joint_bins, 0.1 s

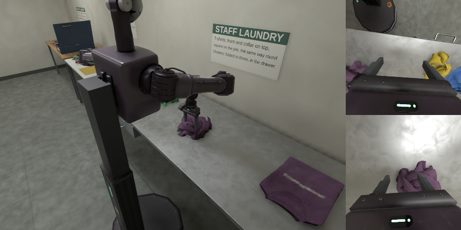R joints 78 12 -104 87 -73 -11 158, 425 -3 962, -1 0 -100, -11 99 0, 76. L joints -56 78 36 125 -77 -17 115, 285 387 1011, 0 0 -100, 0 100 0, 110. Torso joints 901. Base. Camera -318 -756 1693, 52 66 -54, 77 -64 -4

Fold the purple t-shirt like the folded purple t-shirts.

124 116 124 115 132 128 118 165 128 128 128 128 128 128 128 255 128 128 128 128
